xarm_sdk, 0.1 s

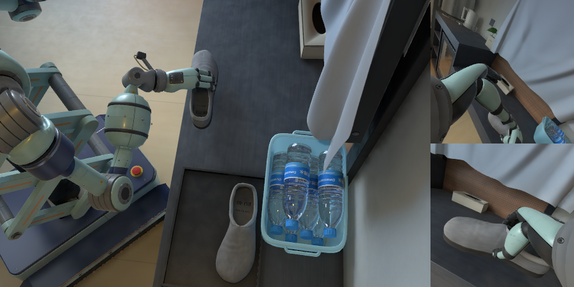R 535 -181 635, 49 -8 -87, 69 -58 44, 52, tips 16 15 124, 21 82 126, 4 81 125, -12 82 122. L 483 23 929, 27 -86 -42, -95 -31 1, 96, tips 15 12 123, 21 -106 124, 4 -106 125, -13 -107 122. Camera 133 -832 1765, 25 37 -90, 79 -62 -4
right.set_servo_cartesian([535.2, -181.3, 635.1, 153.1, -13.4, 56.6])
right.set_gripper_position(462)
right.move_thumb(16.1, 14.6, 124.5)
right.move_index(21.3, 82.3, 125.5)
right.move_middle(3.6, 81.4, 124.9)
right.move_ring(-12.4, 82.3, 121.8)
left.set_servo_cartesian([483.1, 23.0, 928.7, 178.1, -65.0, -70.4])
left.set_gripper_position(850)
left.move_thumb(15.0, 11.9, 123.1)
left.move_index(21.1, -105.6, 124.2)
left.move_middle(4.0, -106.2, 125.3)
left.move_ring(-12.6, -106.9, 121.5)

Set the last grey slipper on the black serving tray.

right.set_servo_cartesian([533.9, -183.0, 635.8, 153.0, -13.4, 56.6])
right.set_gripper_position(310)
right.move_thumb(17.9, 46.7, 116.6)
right.move_index(20.9, 63.5, 122.8)
right.move_middle(3.8, 71.8, 123.0)
right.move_ring(-12.4, 78.4, 120.8)
left.set_servo_cartesian([483.0, 23.0, 928.6, 178.3, -65.0, -70.5])
